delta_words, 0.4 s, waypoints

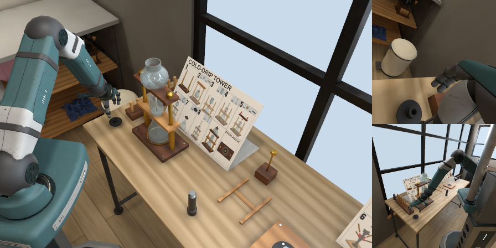R -322 902 1024, 0 100 0, 16 0 99, 72, tips 15 3 125, 21 91 126, 4 90 126. Base. Camera 993, 0 70 72, 100 0 0

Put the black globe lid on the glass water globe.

R down 20 tipaway 0 close 22t501511500i500489500m501488500 B500500500
